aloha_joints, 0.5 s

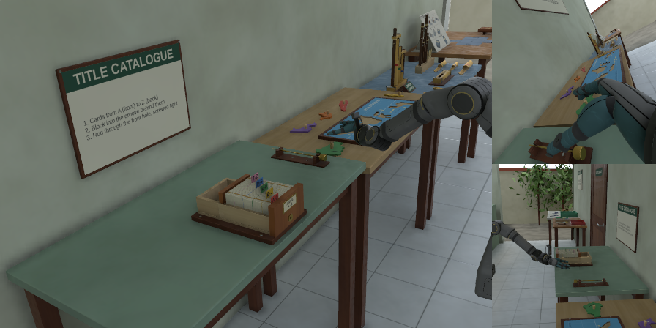R joints 12 46 -5 83 42 -33 54, 703 -232 141, 98 0 -22, 0 -100 0, 81, tips 12 -10 103, 20 89 104, 6 89 105. Torso joints 501. Base. Camera 71 1154 677, 55 -74 -39, -82 -57 -7
[0.210, 0.806, -0.082, 1.445, 0.725, -0.584, 0.939, 1.00, 0.012, -0.010, 0.103, 0.020, 0.089, 0.104, 0.006, 0.089, 0.105, 0.501, 0.000, 0.000, 0.000]

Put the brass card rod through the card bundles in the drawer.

[0.230, 0.968, -0.057, 1.404, 0.629, -0.687, 1.051, 0.61, 0.012, 0.012, 0.105, 0.020, 0.070, 0.106, 0.006, 0.070, 0.105, 0.501, 0.000, 0.000, 0.000]
